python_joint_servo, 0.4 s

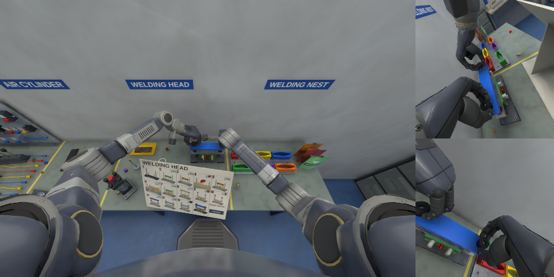R joints 26 30 -67 85 1 -71 49, 531 -76 173, 0 1 -100, 100 -7 0, 20, tips 15 30 124, 24 65 125, 6 65 125, -10 41 58, -22 41 52. L joints 33 57 -85 63 90 -57 -60, 530 80 174, 0 1 -100, -18 98 1, 19, tips 17 -30 124, 24 -63 124, 6 -65 125, -10 -41 57, -22 -41 52. Torso joints 771. Base. Head 0 54. Camera 106 0 822, 58 0 -81, 0 -100 0
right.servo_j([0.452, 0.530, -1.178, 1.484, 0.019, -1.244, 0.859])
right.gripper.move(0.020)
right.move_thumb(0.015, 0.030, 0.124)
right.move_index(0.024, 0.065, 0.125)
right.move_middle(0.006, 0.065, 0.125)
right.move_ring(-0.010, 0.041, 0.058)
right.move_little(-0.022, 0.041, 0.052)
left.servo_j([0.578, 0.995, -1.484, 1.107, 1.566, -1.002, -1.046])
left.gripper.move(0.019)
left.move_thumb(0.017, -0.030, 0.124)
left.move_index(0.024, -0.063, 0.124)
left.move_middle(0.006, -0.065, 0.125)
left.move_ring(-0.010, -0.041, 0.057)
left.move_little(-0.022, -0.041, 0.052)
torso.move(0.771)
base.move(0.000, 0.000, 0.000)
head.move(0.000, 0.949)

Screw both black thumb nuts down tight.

right.servo_j([0.354, 0.542, -1.135, 1.460, -0.072, -1.361, 1.067])
right.gripper.move(0.025)
right.move_thumb(0.015, 0.027, 0.124)
right.move_index(0.024, 0.067, 0.125)
right.move_middle(0.006, 0.067, 0.125)
right.move_little(-0.021, 0.040, 0.052)
left.servo_j([0.503, 1.030, -1.451, 0.991, 1.674, -1.116, -1.282])
left.gripper.move(0.024)
left.move_thumb(0.017, -0.028, 0.124)
left.move_index(0.024, -0.065, 0.125)
left.move_middle(0.005, -0.067, 0.125)
left.move_ring(-0.010, -0.040, 0.058)
left.move_little(-0.021, -0.041, 0.053)
torso.move(0.770)
